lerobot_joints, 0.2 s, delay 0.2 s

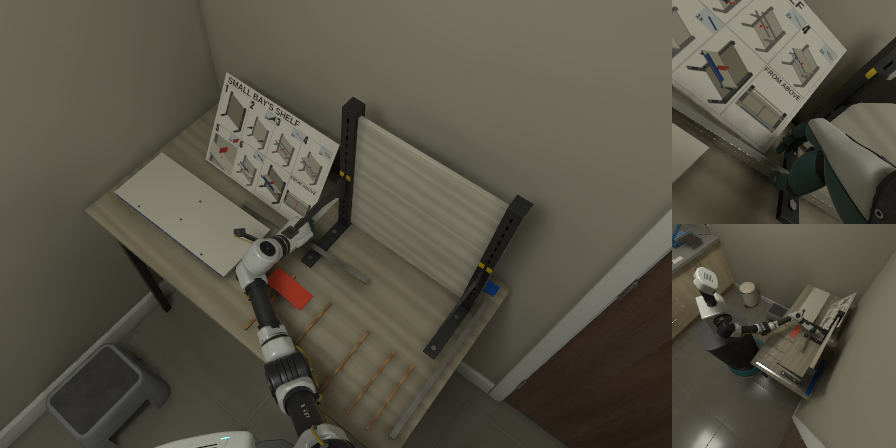R joints 49 -2 47 -55 -65 69, 689 -339 45, 16 -33 -93, 52 -77 36, 25, tips 16 27 125, 23 67 126, 6 67 125, -10 40 66, -21 39 59. Torso joints 278. Base. Camera -68 -132 1410, 48 -20 -86, -36 -93 2
{"j1.pos": 49.0, "j2.pos": -1.7, "j3.pos": 47.0, "j4.pos": -55.5, "j5.pos": -65.1, "j6.pos": 69.5, "grip.pos": 26, "thumb_x.pos": 15.6, "thumb_y.pos": 26.9, "thumb_z.pos": 124.8, "index_x.pos": 23.5, "index_y.pos": 67.1, "index_z.pos": 125.8, "middle_x.pos": 6.1, "middle_y.pos": 67.1, "middle_z.pos": 125.5, "ring_x.pos": -9.8, "ring_y.pos": 40.4, "ring_z.pos": 66.0, "little_x.pos": -21.1, "little_y.pos": 39.5, "little_z.pos": 59.1, "t1.pos": 277.7, "forward.pos": 0.0, "left.pos": 0.0, "turn_left.pos": 0.0}

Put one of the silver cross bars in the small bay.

{"j1.pos": 48.9, "j2.pos": -1.6, "j3.pos": 44.5, "j4.pos": -56.7, "j5.pos": -63.7, "j6.pos": 71.6, "grip.pos": 26, "thumb_x.pos": 15.5, "thumb_y.pos": 27.0, "thumb_z.pos": 124.8, "index_x.pos": 23.4, "index_y.pos": 67.1, "index_z.pos": 125.8, "middle_x.pos": 6.1, "middle_y.pos": 67.0, "middle_z.pos": 125.1, "ring_x.pos": -9.9, "ring_y.pos": 40.3, "ring_z.pos": 65.8, "little_x.pos": -20.9, "little_y.pos": 39.5, "little_z.pos": 59.2, "t1.pos": 277.7, "forward.pos": 0.0, "left.pos": 0.1, "turn_left.pos": 0.0}
